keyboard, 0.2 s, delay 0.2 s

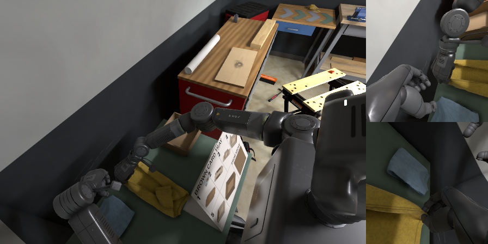R -299 834 345, -20 98 8, -70 -9 -70, 0, tips 16 43 122, 22 58 125, 4 57 125, -13 53 122, -28 54 110. L -316 676 248, 0 100 0, 28 0 -96, 35, tips 15 -22 125, 21 -72 125, 4 -72 125, -12 -73 122, -28 -75 109. Base. Camera 1689, -2 76 65, 100 2 0

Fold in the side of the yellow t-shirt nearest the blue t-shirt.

R> a4 f7 s4 L> x1
